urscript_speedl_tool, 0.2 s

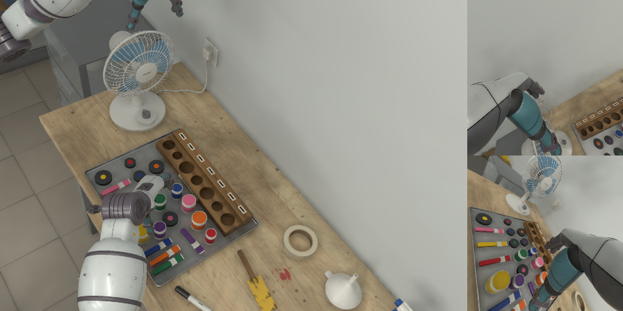R -78 1189 702, 26 96 7, 23 -13 96, 119, tips 21 -14 152, 34 130 154, 9 130 155. L -116 790 1045, 0 100 0, -80 0 -60, 119, tips 21 14 152, 30 -130 154, 6 -130 154. Base. Camera 1371, 9 79 60, 99 -12 0

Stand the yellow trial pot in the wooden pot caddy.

speedl(in_tool([0.111, -0.048, 0.030, 0.29, 0.50, 0.20]), a=5) # right
rq_move(0) # right
set_thumb([0.000, 0.000, 0.000]) # right
set_index([0.000, 0.000, 0.000]) # right
set_middle([0.000, 0.000, 0.000]) # right
speedl(in_tool([0.000, 0.000, 0.000, 0.00, 0.00, 0.00]), a=5) # left
rq_move(0) # left
set_thumb([0.000, 0.000, 0.000]) # left
set_index([0.000, 0.000, 0.000]) # left
set_middle([0.000, 0.000, 0.000]) # left
set_base([0.000, 0.000, 0.00])
